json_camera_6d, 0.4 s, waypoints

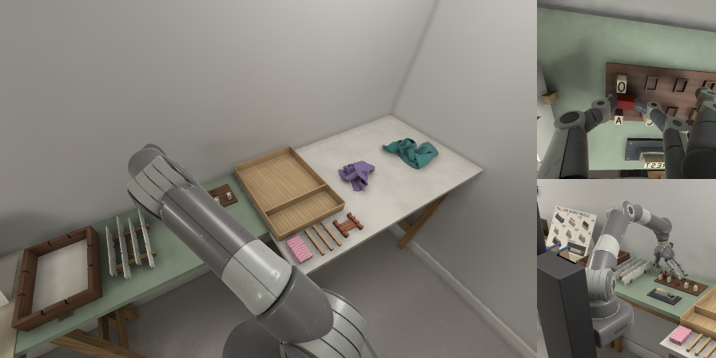R -375 122 995, 5 67 74, 85 -42 32, 25, tips 0 -27 175, 30 114 165, 0 21 177, -30 115 165. Camera 1702, 0 -69 -72
{"arm": {"position": [-0.375, 0.122, 0.995], "rotation": [-0.525, -0.611, 0.593, 0.850, -0.418, 0.321], "gripper": 0.025, "thumb": [0.000, -0.027, 0.175], "index": [0.030, 0.114, 0.165], "middle": [0.000, 0.021, 0.177], "ring": [-0.030, 0.115, 0.165]}}

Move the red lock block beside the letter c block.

{"arm": {"position": [-0.375, 0.112, 0.984], "rotation": [-0.356, -0.671, 0.650, 0.933, -0.297, 0.204], "gripper": 0.010, "thumb": [0.000, -0.014, 0.171], "index": [0.030, 0.102, 0.174], "middle": [0.000, 0.003, 0.171], "ring": [-0.030, 0.102, 0.173]}}
